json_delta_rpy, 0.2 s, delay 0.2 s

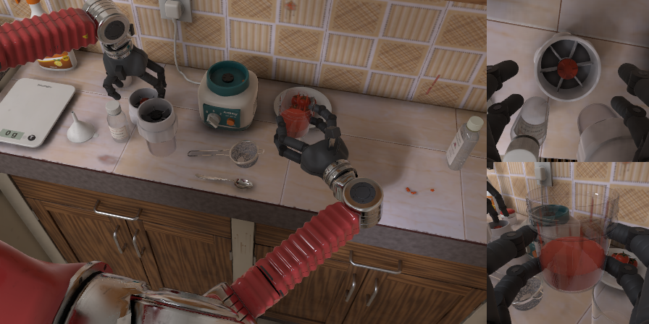R 603 -282 1025, 77 63 -6, 63 -77 0, 62, tips 18 -35 146, 18 43 146, -18 41 146, -18 -33 145. L 685 104 960, 21 -4 -98, 14 -99 7, 92, tips 18 54 146, 18 -54 147, -18 -53 146, -18 54 147. Camera -71 -321 1746, 60 13 -79, 22 -98 0

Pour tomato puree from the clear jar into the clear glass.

{"right": {"grip": 0.38}, "left": {"position": {"x": -19.9, "y": 4.2, "z": 33.9}, "rotation": {"roll": -1.0, "pitch": -6.6, "yaw": -0.1}}}
